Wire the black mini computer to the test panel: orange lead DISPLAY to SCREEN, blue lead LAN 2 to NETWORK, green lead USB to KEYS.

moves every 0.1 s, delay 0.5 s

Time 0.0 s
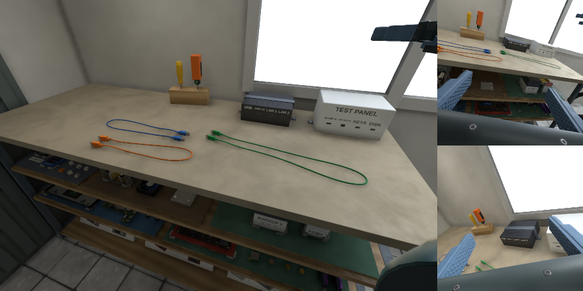C534 R583511351480509598597513519110e613578283 L417565273556507582583496444110e420616191 E480534

hold
R500498500 L500498500
R500492500e500492500 L500492500e500492500
R500484500e500484500 L500484500e501484500
R500477500e500477500 L500477500e500478500
R500473500e502473501 L500473500e496476501
R500474500e502474501 L500474500e496477501
R500478500e501477500 L500477500e499478500
R500479500e500479500 L500478500e500478500
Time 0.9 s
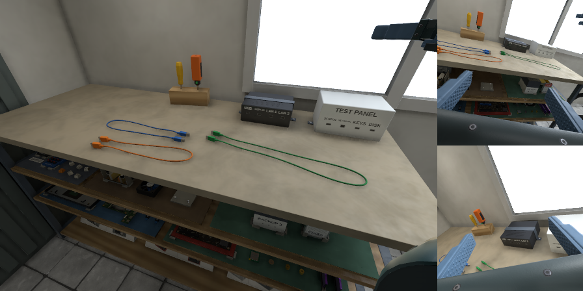C534 R583511351480509598597513519110e614577283 L417564273556507582583496444110e420616191 E480534

R500478500e500478500 L500478500e500478500
R500478500e500478500 L500479500e501479500
R500480500e500480500 L500480500e502479500
R500481500e499481500 L500481500e502479499
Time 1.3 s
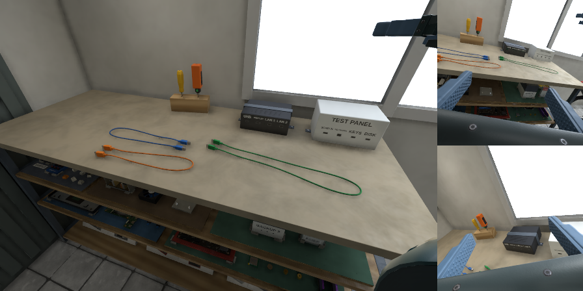C534 R583510351480509598597513519110e614576283 L417563273556507582583496444110e419616191 E480534

R500484500e497485499 L500484500e505480498
R500490500e497491499 L500491500e506486499
R500497500
hold
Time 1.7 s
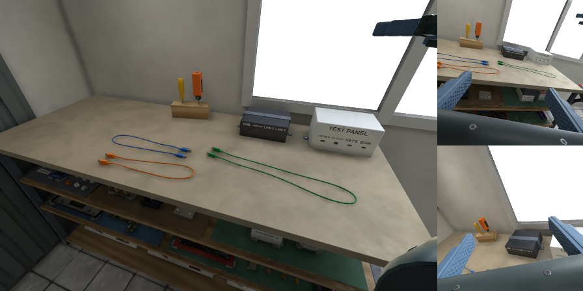C534 R583510351480509598597513519110e614576283 L417563273556507582583496444110e419616191 E480534

L500499500
hold
hold
B502501497
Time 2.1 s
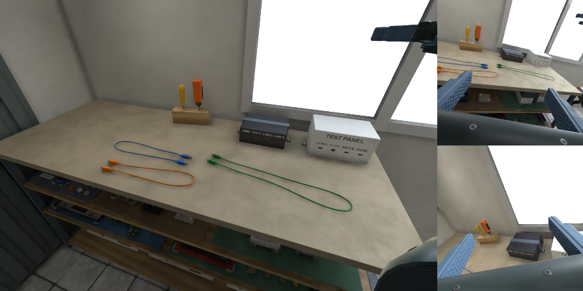C534 R583512351480509598597513519110e613578283 L417565273556507582583496444110e421616191 E480534

B506505488
B513511475
B520516461
B526520449
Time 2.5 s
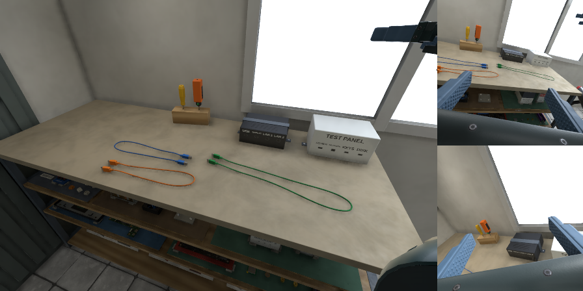C534 R582511351480509598597513519110e613578283 L417565273556507582583496444110e421616191 E480534

B530523441
B535527432
B539529426
B541530421
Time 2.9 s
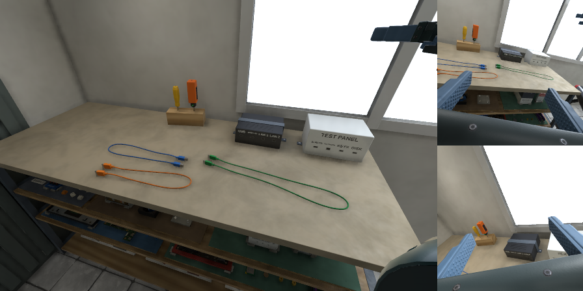C534 R583511351480509598597513519110e613578283 L417565273556507582583496444110e420616191 E480534

B542530420
B542530420
B540529424
B537527429
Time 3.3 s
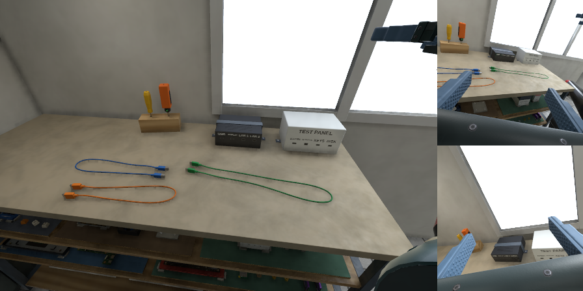C534 R583511350480508598597513519110e613578283 L417565274556507582583496444110e421616191 E480534

B533525436
B529522444
B523518454
B517513467
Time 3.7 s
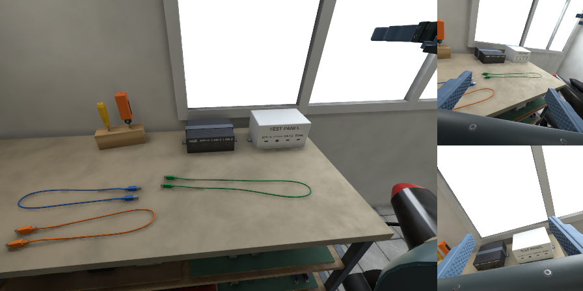C534 R583511350480509598597513519110e613578283 L417565273556507582583496444110e421616191 E480534

B510508480
hold
hold
B500500500
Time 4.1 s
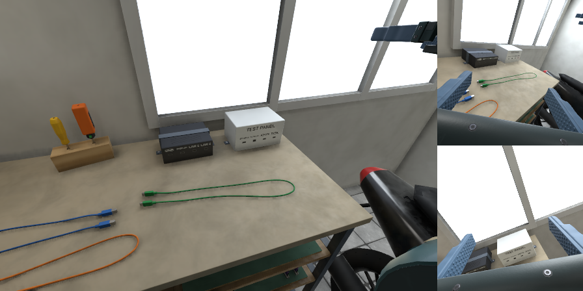C534 R583511350480509598597513519110e614578283 L417565273556507582583496444110e421616191 E480534

E510502
E536509
E569517
E597524
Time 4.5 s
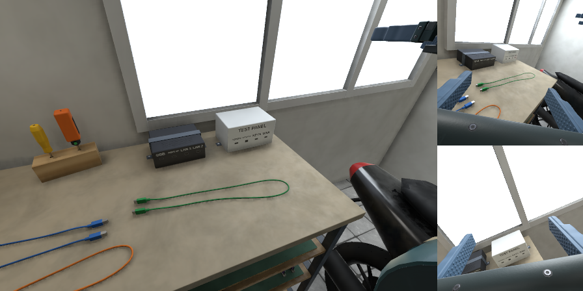C534 R583511351480509598597513519110e613578283 L417565273556507582583496444110e420616191 E480534

E607526
E596523
E567516
hold
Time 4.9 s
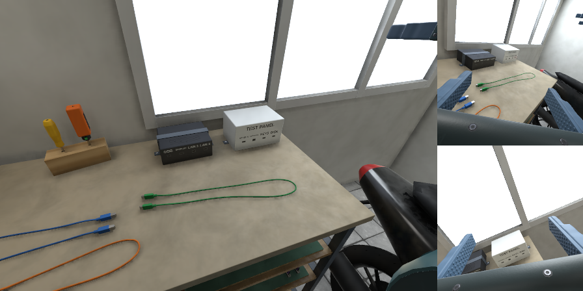C536 R596511340491509599599513508110e619577270 L423564283565507575576496435110e417615200 E486536

hold
hold
hold
hold
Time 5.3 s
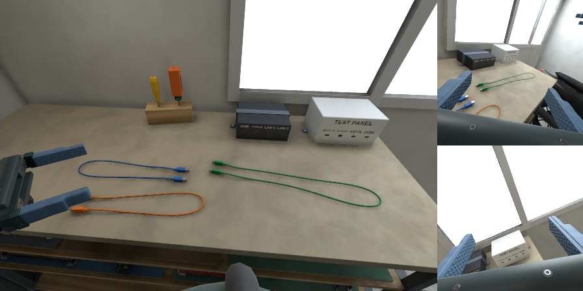C542 R633508293531509595594513468110e626575219 L451562309590507543544496410110e413613235 E510541

hold
R492506503498497502500 L497504503500501502500
R483513507496494504500 L493508506499502505500
R473520511494490506500 L488512509498503508500
R467524513493488508460 L485515511498504510460
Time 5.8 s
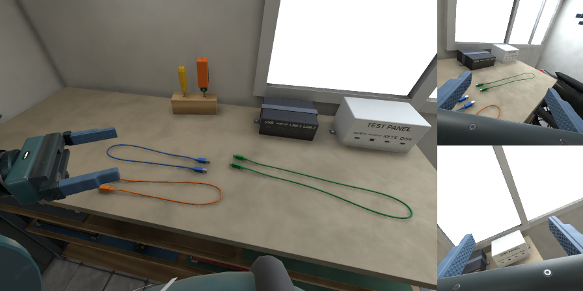C542 R637508286536509593592513463110e626575213 L455562311592507539539496408110e414613240 E513542

R463527515492487509460 L484517513498505510460
R461529516491486510460 L483518513498505511460
R460529515491485510460 L482518513498504511460
R461528514491485510460 L482518513498504512460
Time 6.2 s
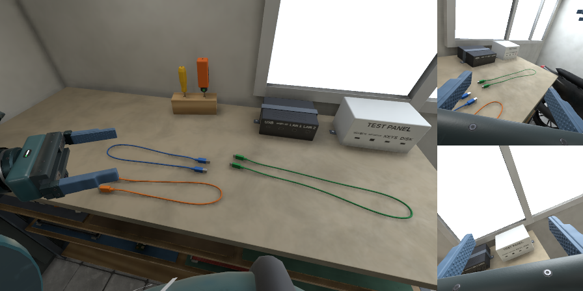C542 R630513289528515595594516470110e625576213 L453565314592513536537498407110e410611242 E513542

R461528514491486510460 L482518513498505512460
R461528513491486509461 L483518513498505511460
R460528513491485509500 L483518513498504511466
R460528513491485510500 L482518513498504512500
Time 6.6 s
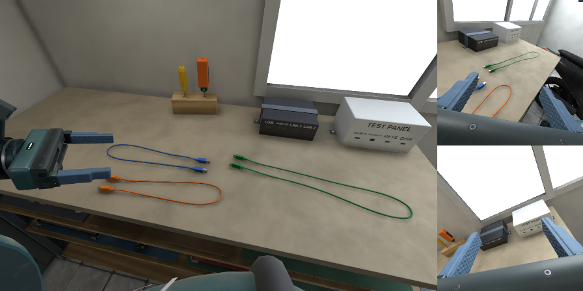C542 R615524295506529596596526486082e625577214 L446572319591528529530500405083e401606247 E513542

R461527513491486510500 L482518513498505512500e480480510
R461527512491486509500 L482518513498505511500e477476507
R461527512491486509500 L482518513498504511500e480476508
R462526512491486510500 L482518513498504511500
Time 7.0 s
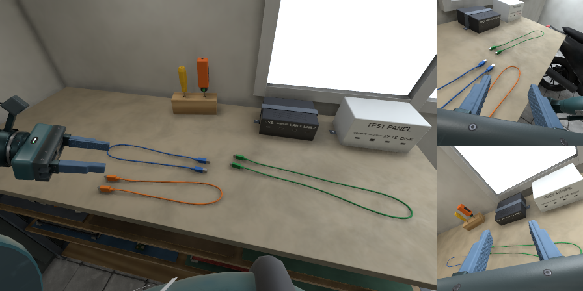C542 R598536301482540590592538502046e624578214 L439580324587543522524502403047e394600252 E513542

R462526512492486510500 L482518513498504512500
R461526512492485510500 L482518513498504512500
R461526512492485510500 L482518513498505512500e487478512
R462525512491486509500 L482518512498505511500e485473510
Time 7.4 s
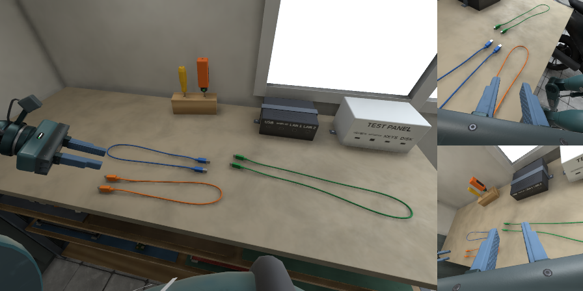C542 R582548307459547578585551514034e625577217 L431587330580558515516502401031e386591256 E513542

R462525511491486509500 L483517510498504510500e489477509
R463524511492486509500 L487515508499503508500e495486508
R463524510492486510500 L493514505500501505500
R463525511491486509500 L497513502
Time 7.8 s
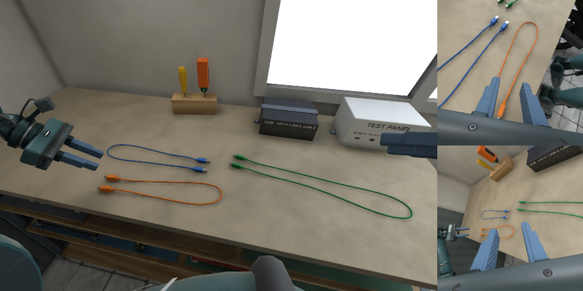C542 R568557311440548563574564522034e624578222 L424594335572569509510501401031e382586260 E513542

R466522510492487508500 L500508500500500501500
R472518508494490507500
R479514505495492506500 L500500500500500500500
R485510504496494504500
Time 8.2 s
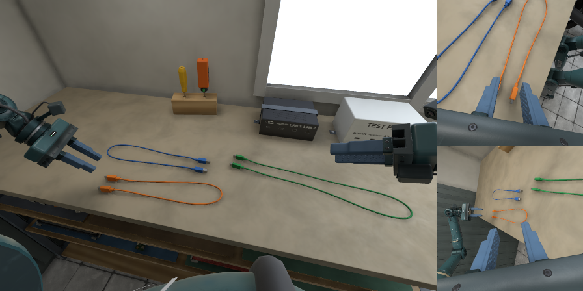C542 R550569317420545541557577527034e616587236 L418602339562578503504500400031e378577265 E513542

R492505503
hold
hold
hold
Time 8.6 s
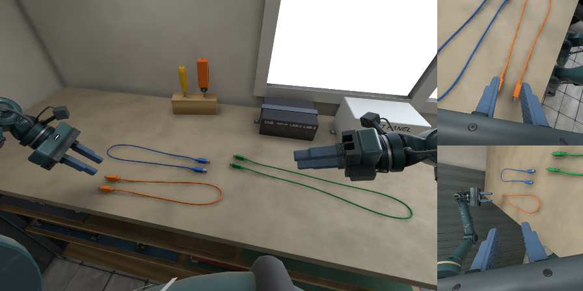C542 R538578320411539523544585527034e608593246 L418604339561579503504500400031e378577264 E513542

L500508505500503500500
L499517510500506500500
L499524512500508500500
L499526509500508500500
L500523504500506500500
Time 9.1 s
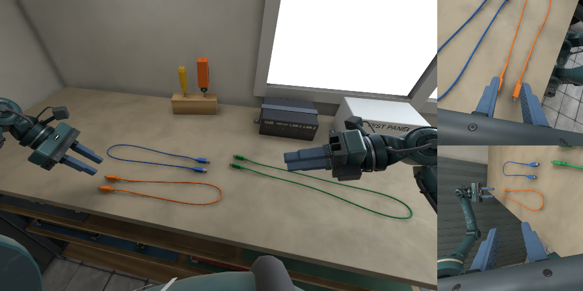C542 R536579321410538520542587527034e607593247 L418604339562579503504500400031e378578264 E513542

L500520501
L500515500
L500510500
L500505500
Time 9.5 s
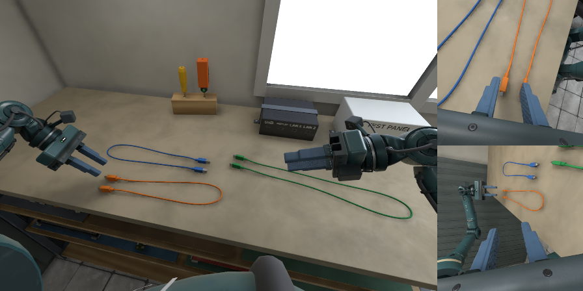C542 R536579321410538520542586527034e607593247 L418611342562579497495500400031e381579270 E513542

hold
hold
L498503500
L497505500500500500469
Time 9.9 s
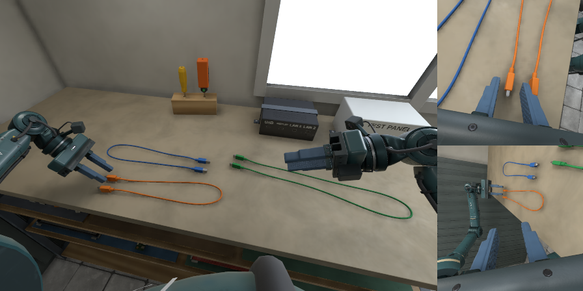C542 R536579321410538520542586527034e607593247 L418619343562579495492500400031e383581271 E513542

hold
hold
L500500501
hold
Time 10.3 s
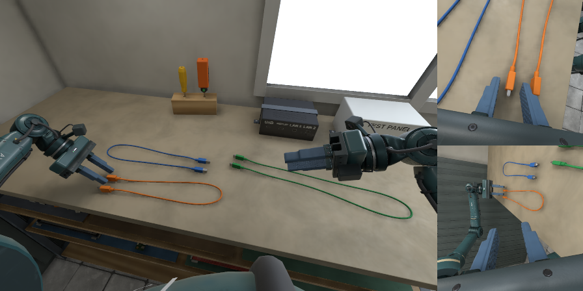C542 R536579321410538520542586527034e607593247 L418620343562579495492500400031e383581271 E513542

hold
R499500500 L500498500
R492500502500499500500 L500489500
R482500504500497500500 L502478499501500500500
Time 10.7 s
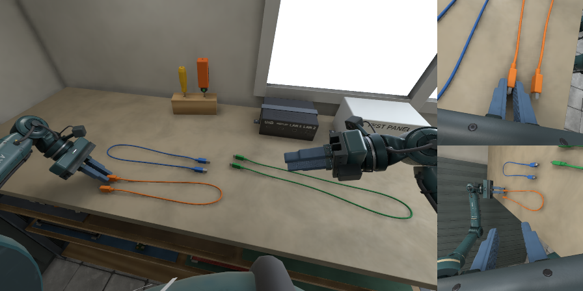C542 R536579321410538520542586527034e607593247 L417621343562579495492500400010e383581271 E513542

R471501507500496500500 L512471498504505498500e498497501
R463500508500495500500 L523469496508511496500
R459500509500494500500 L533472495510514495500
R458500510500494500500 L539474494511515495500
R458501510500495500500 L541478493511515495500
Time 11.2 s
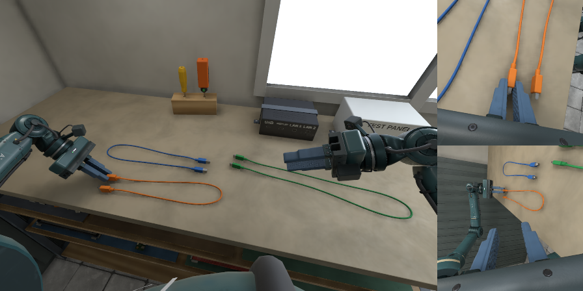C542 R534579321409538519542586527034e605594250 L417618343562579495492500400010e382580271 E513542

R458501509500495500500e470500524 L541479493511515495500
R458501509500494500500 L542480493511515495500
R458502509500494500500 L542480492511515495500e513510512
R458502509501495500500 L542481492511515494500e516511514
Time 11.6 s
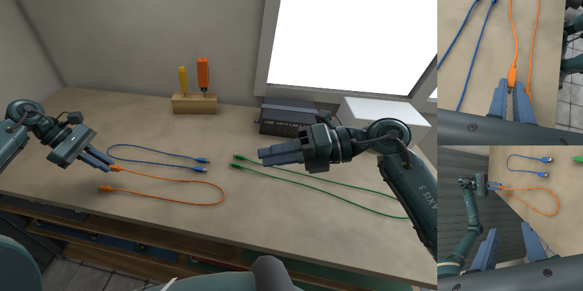C542 R518579325408538511540587530034e596594261 L428606341564576494477512403010e383580272 E513542

R458503507501495500500 L542481493511515494500
R462504505500495500500 L538484493509513495500
R468506503 L533486494508511496500
R476506501500499500500 L525489495506509497500
